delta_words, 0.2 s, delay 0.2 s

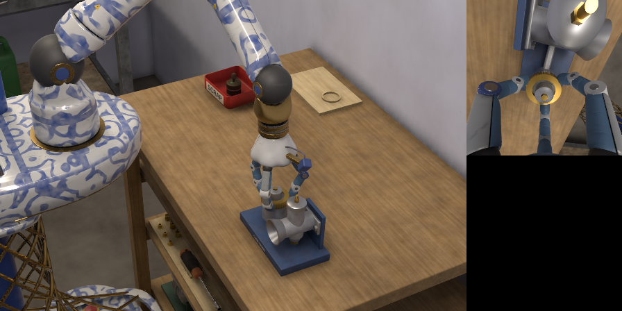R 81 1008 1225, 4 100 -8, -99 3 -15, 52, tips 0 -35 146, 31 15 146, -28 18 145. Base. Camera 1094, 0 60 80, 100 0 0

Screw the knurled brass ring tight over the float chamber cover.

R right 0 tipaway 1 cw 25 tipright 2 close 15t500514496i483498495m510488496 B500500500
